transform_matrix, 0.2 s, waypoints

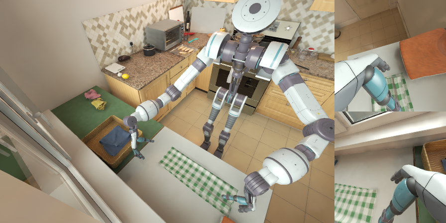R 809 -282 852, -37 67 -65, 87 0 -50, 119, tips 21 -13 152, 29 129 154, 5 130 154. L 769 364 856, 24 -54 -80, 20 -78 59, 119, tips 21 13 152, 29 -125 155, 6 -130 155. Base. Camera 1164 235 1859, -54 -45 -71, -61 79 -4
right matrix: 0.330 0.867 -0.372 0.809 0.746 0.002 0.666 -0.282 0.579 -0.498 -0.646 0.852; gripper: 0.119; thumb: 0.021 -0.013 0.152; index: 0.029 0.129 0.154; middle: 0.005 0.130 0.154
left matrix: 0.949 0.205 0.238 0.769 0.305 -0.781 -0.545 0.364 0.075 0.590 -0.804 0.856; gripper: 0.119; thumb: 0.021 0.013 0.152; index: 0.029 -0.125 0.155; middle: 0.006 -0.130 0.155
base: 0.000 0.000 0.000

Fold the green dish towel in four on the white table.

right matrix: 0.250 0.899 -0.360 0.808 0.766 0.044 0.641 -0.276 0.593 -0.436 -0.677 0.857; gripper: 0.106; thumb: 0.021 -0.002 0.153; index: 0.029 0.122 0.155; middle: 0.005 0.122 0.154
left matrix: 0.918 0.304 0.255 0.765 0.396 -0.746 -0.535 0.358 0.028 0.592 -0.805 0.860; gripper: 0.102; thumb: 0.021 -0.001 0.154; index: 0.029 -0.121 0.155; middle: 0.006 -0.123 0.155
